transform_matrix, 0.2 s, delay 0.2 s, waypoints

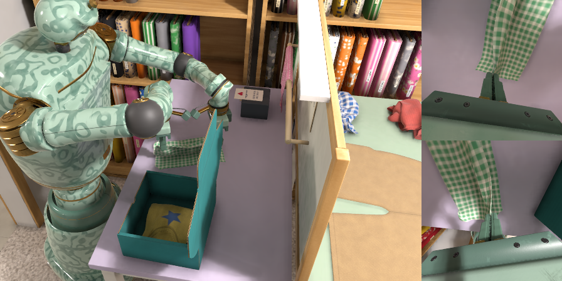R 348 41 82, -2 -2 -100, 38 -93 1, 2. L 523 113 81, -2 0 -100, -38 93 1, 3. Base. Camera 663 -865 944, -12 74 -66, 99 16 0
right matrix: 0.927 0.376 -0.016 0.348 0.376 -0.927 -0.017 0.041 -0.021 0.010 -1.000 0.082; gripper: 0.002
left matrix: -0.926 -0.377 -0.020 0.523 -0.378 0.926 0.002 0.113 0.018 0.009 -1.000 0.081; gripper: 0.003
base: 0.000 0.000 0.000

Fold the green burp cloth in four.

right matrix: 0.929 0.370 -0.012 0.348 0.370 -0.929 -0.012 0.043 -0.016 0.007 -1.000 0.090; gripper: 0.004
left matrix: -0.926 -0.377 -0.020 0.523 -0.377 0.926 0.002 0.117 0.018 0.009 -1.000 0.089; gripper: 0.005
base: -0.001 0.000 0.000
